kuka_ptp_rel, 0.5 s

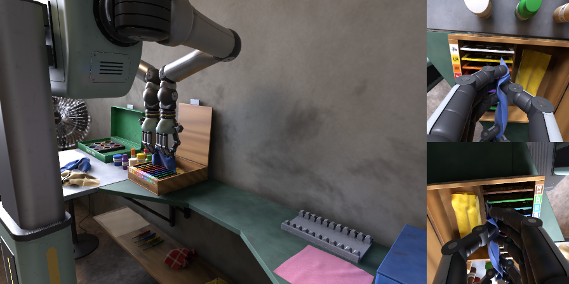R joints 86 -4 -110 93 -70 -5 12, 402 89 140, 0 1 -100, -100 8 0, 0, tips 0 -12 144, 23 -2 145, 0 4 147, -23 -3 145. L joints 90 42 -118 118 -65 -13 -22, 411 201 129, -1 0 -100, 100 -9 -1, 0, tips 0 11 144, 23 3 145, 0 -6 147, -23 2 145. Torso joints 884. Base. Camera -290 -741 454, 74 63 -24, 65 -76 2

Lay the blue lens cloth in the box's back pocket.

R: PTP_REL {A1 -2.48, A2 -0.66, A3 -2.40, A4 -3.78, A5 2.49, A6 -1.55, A7 -3.26}
L: PTP_REL {A1 -3.04, A2 -1.41, A3 -0.74, A4 -3.72, A5 2.37, A6 -1.89, A7 -2.35}
